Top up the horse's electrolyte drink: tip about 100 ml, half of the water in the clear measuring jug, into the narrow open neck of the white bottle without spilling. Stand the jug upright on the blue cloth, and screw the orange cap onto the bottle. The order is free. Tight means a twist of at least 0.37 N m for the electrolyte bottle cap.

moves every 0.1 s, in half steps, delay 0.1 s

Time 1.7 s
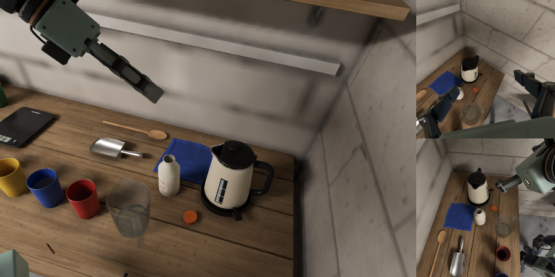C543 R476572348573568505540462417138e420520258

hold
R500502500
R502506501504502502500
R503514499507508505500
R506524496511512509500
R508536497517518511500
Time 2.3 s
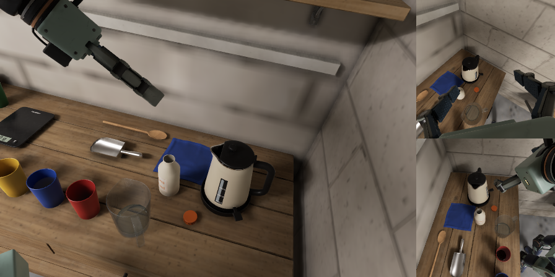C543 R476573348572569504539465415138e420520259

R508544497521522513500
R509552495524528516500
R509560493528536521500
R508566490532542522500
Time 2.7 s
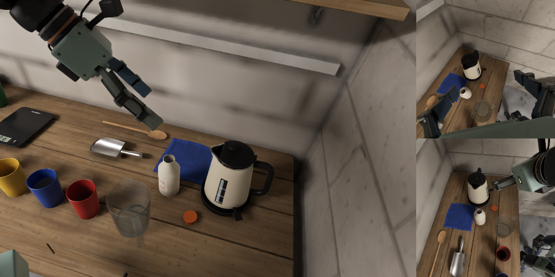C543 R478583348565576504526482405138e420520259

R509572489536548524500
R510574487539554525500
R511576485543562527500
R510576482545570527500
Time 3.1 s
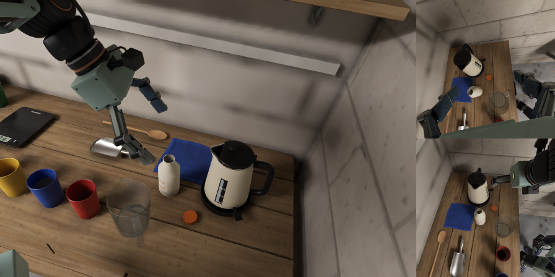C543 R480601345550586504484514402138e420520261

R510574482547576528500
R514570482546584530500
R517568481546590530500
R519564480547596528500
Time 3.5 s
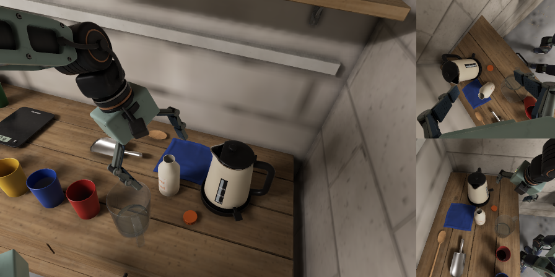C543 R482615342536593509434533432138e420520262

R523558475547600526500
R529552473547602526500
R537548470547608526500
R532550455540608530500
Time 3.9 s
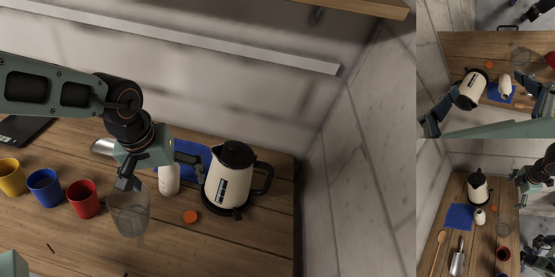C543 R488628337527594520404525510138e421520264

R499572415518610545500
R457584391500606563500
R429574401496602572500
R421554430497600570500
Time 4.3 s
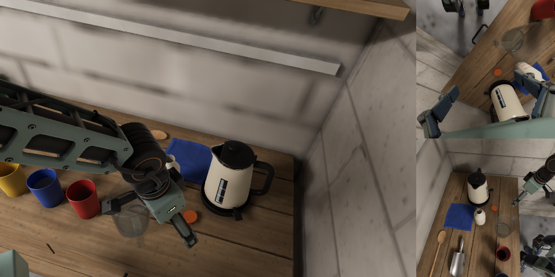C543 R485645318505599516452489587138e425521272

R425534458501596565500
R437518480503588560500
R455502499505580554500
R471494512508574549500
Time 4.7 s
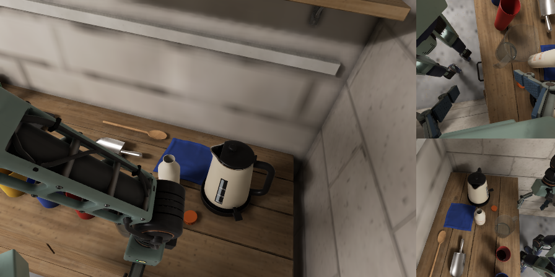C543 R471652310475594524520481596138e430523278

R486490518511566541500
R497488518511560537500
R506486516511552531500e526512520
R512486514510540524500
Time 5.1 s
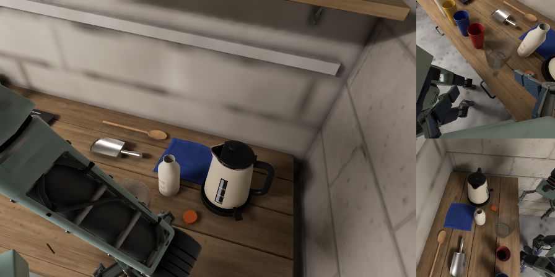C543 R468649314464579549574492567138e439526284

R512488512507532518500
R512492507505524513500
R508494506505516509500
hold
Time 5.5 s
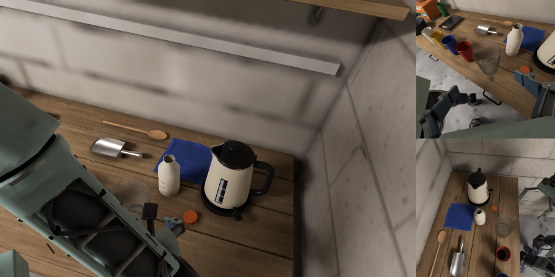C543 R471647316467572561588500548138e442528285

hold
hold
R498504504500500500494
R499510508500502500476
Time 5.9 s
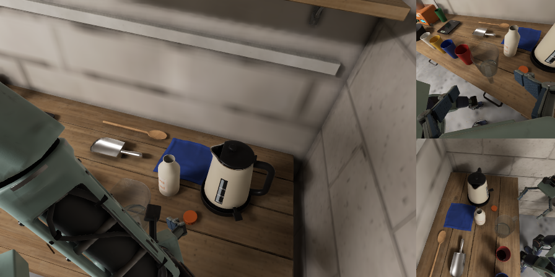C543 R471647316467571563589500546138e442528285

R498518516
R494524524500502500460
R492530529498504499470
R492534534499506497463e508514532
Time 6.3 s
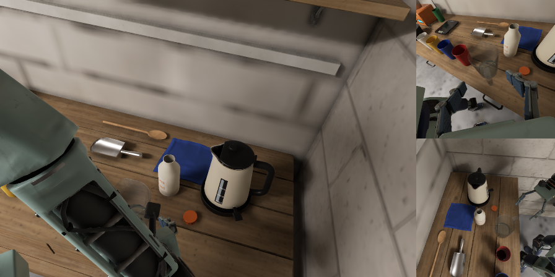C543 R470651320468571563589500545099e444529288

R491534533501506498500
R491534533500504500473
R492530529
R491528527501502498482
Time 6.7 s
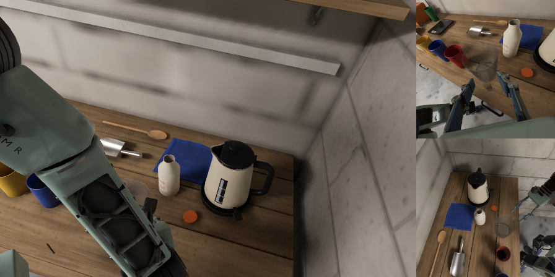C543 R468658328470571564591500542058e446533295

R491524522501502498500
R491520516500500500494
R495512511500500500500
R498508510
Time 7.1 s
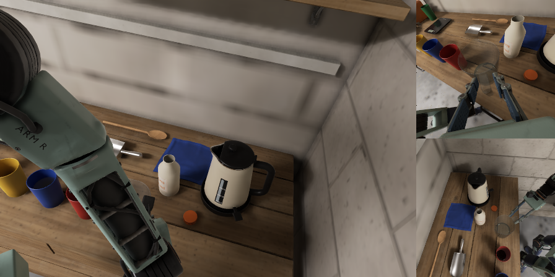C543 R466663332471571564591500542042e449536300

hold
R499502502
hold
R500500500500500500460
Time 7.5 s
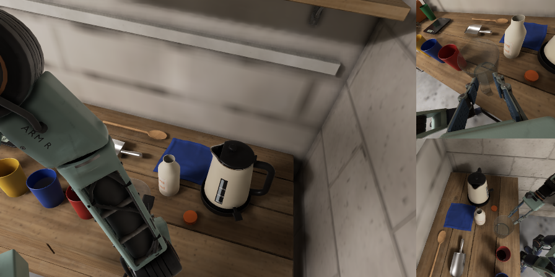C543 R466664333471571564591500541042e449536301

R500500500500500500460
R500500500500500500460
hold
hold
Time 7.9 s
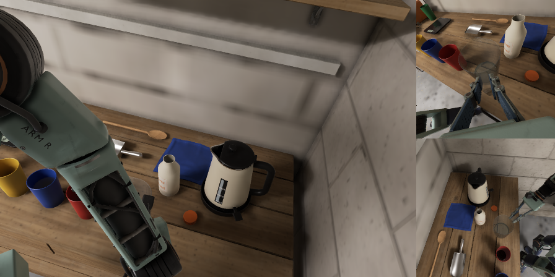C543 R466664333471571564591500542021e449536301

hold
hold
hold
R504490500
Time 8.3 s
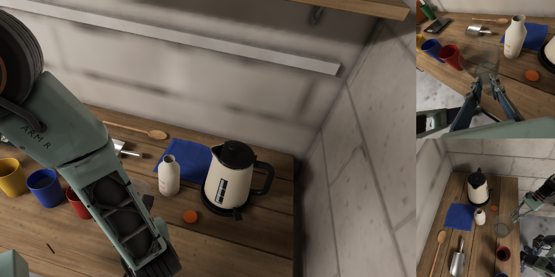C543 R466664333471571564591500542021e449536301

R506478500
R512460503
R521442502501502498500
R537428505497502497500
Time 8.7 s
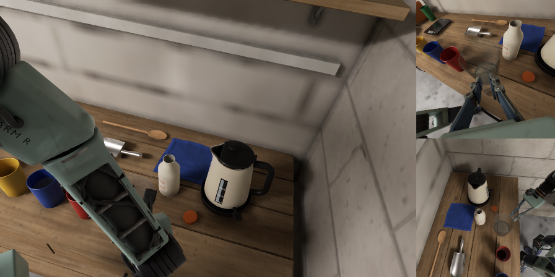C543 R469656333472573563591500541021e443531294

R550420506494500498500
R563420509491500496500
R572426510486502492500
R573432513482502490500
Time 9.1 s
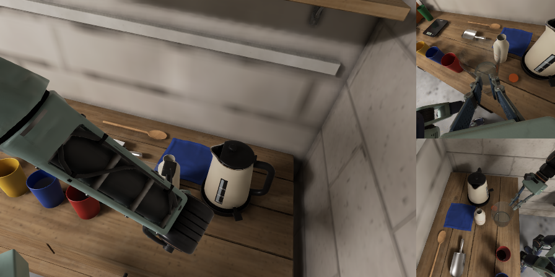C543 R480641334474578556591500542021e436527287

R567442515479502489500e485500511
R561452521473502487500e484504522
R549460527472502484500
R535468534472502484500
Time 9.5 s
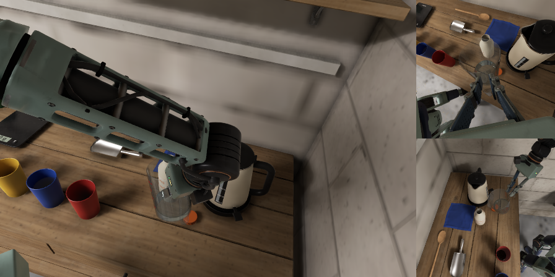C543 R495629339484592535591500541021e431526290

R521476537471500486500
R508484542470500488500
R500490546472500488500
R494494541477500488500
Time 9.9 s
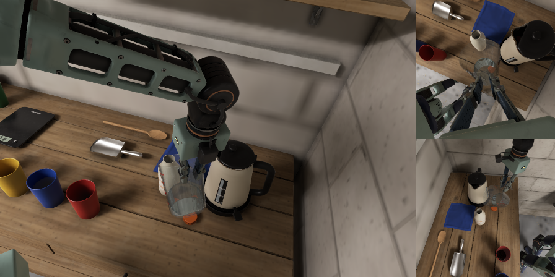C543 R498625348494599512591501540021e428530301

R492496534482500490500
R493498523488500493500
R496498514493500497500
R497498507
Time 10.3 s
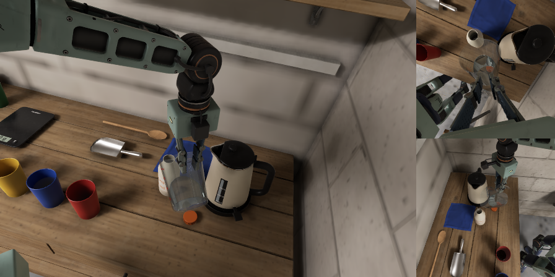C543 R497625353500600500591500540021e425534308

R499498502500500500500
hold
hold
R497498501498500499500
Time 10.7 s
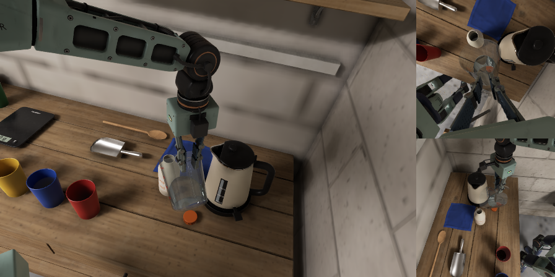C543 R497625354500600500592500540021e425534308

R494498504494500498500
R490496509489500495500
R486496514486500492500
R481494518484500491500
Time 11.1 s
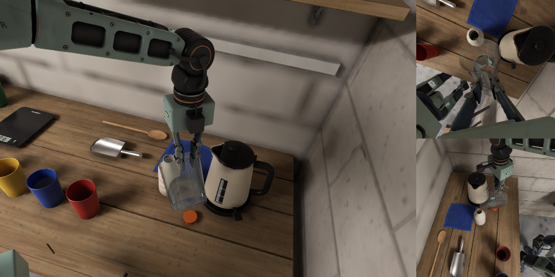C543 R495625355504600492592500540021e422536311

R481494520482500490500
R485494520482500492500
R488494519483500493500
R491492516487500495500
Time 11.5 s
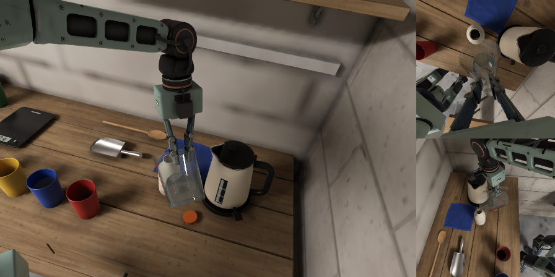C543 R492624359509598480592500540021e419539317

R492492514490500494500
R493494512489500495500
R494494510489500495500
R495494511491498496500
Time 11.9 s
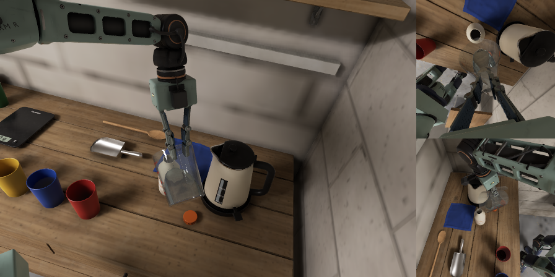C543 R490623362513595471592500540021e417544322

R496494509493498497500
R497494507494500498500
R498494506494500498500
R498496504
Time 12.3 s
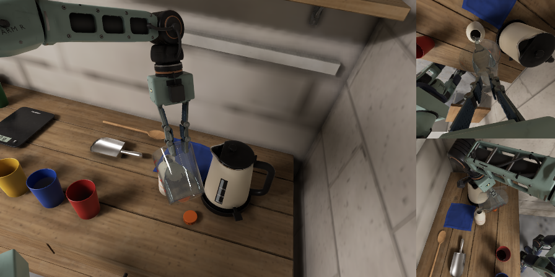C543 R489622364515593466591500541021e417547326

R498496504496500498500
R498496504496500498500
R498496504497500497500
R497496503497500497500
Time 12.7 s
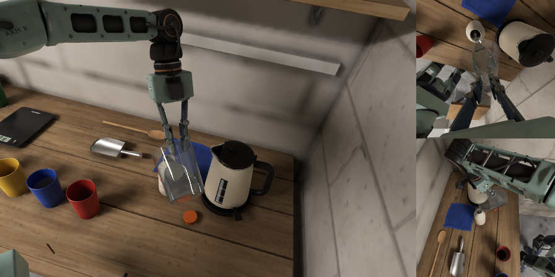C543 R489621365516592464591500541021e417549327

R497496503496500498500
R498496504
R499496502498500499500
R500498500498500499500
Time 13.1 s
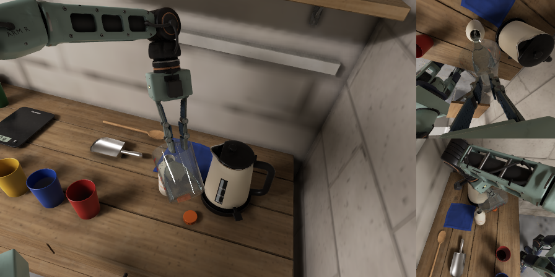C543 R489621366517591463591500541021e417550328

R499498502496500498500
hold
hold
R497496501
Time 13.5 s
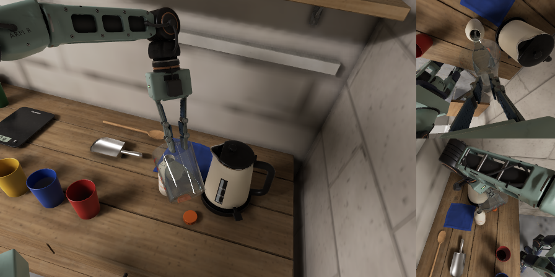C543 R488621366518590461591500541021e417551329

R497496501498500499500
hold
R499498502
R499496502498500499500
